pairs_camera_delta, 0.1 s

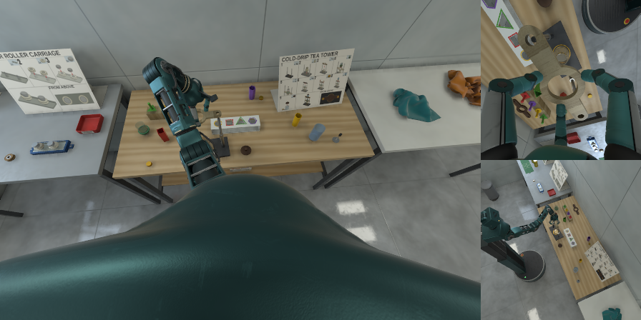R -176 -185 733, 0 43 90, -75 59 -28, 72, tips 0 -41 152, 39 23 152, -39 23 152. Base. Camera 882, 0 -43 -90

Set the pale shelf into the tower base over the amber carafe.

position x=+0 y=+6 z=+12 rotation rx=-0.1 ry=+0.0 rz=+0.0 grip=-15 thumb thumb_x=+0 thumb_y=+11 thumb_z=-2 index index_x=-19 index_y=-9 index_z=-4 middle middle_x=+19 middle_y=-5 middle_z=-4 | base forward=+0 left=+0 turn_left=+0.0
